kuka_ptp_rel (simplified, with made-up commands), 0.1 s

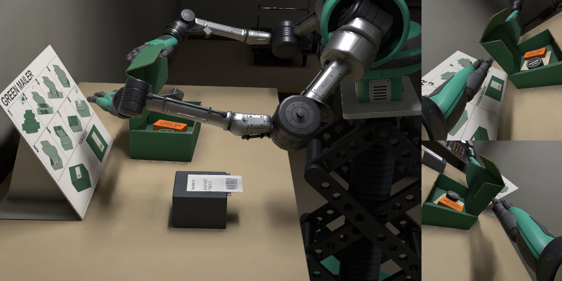R joints 49 31 -30 79 91 -62 -54, 608 -100 897, 16 40 -90, 36 83 43, 29, tips 55 104 74, 27 144 97, 4 153 102, -18 147 96, -40 122 86. L joints 40 45 -10 73 99 -73 -65, 589 317 896, 21 -35 -91, -50 77 -41, 28, tips 55 -104 74, 27 -143 97, 4 -151 106, -18 -145 97, -40 -123 85. Torso joints 230. Base. Camera 172 1639 1446, 14 -91 -39, -99 -16 2

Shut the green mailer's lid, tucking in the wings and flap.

R: PTP_REL {A1 0.89, A2 -1.30, A3 -0.56, A4 -1.19, A5 -0.60, A6 0.32, A7 0.26}
R: GRIP(28.6)
L: PTP_REL {A1 0.90, A2 -0.68, A3 -0.86, A4 -0.21, A5 -0.74, A6 0.20, A7 0.53}
L: GRIP(28.3)
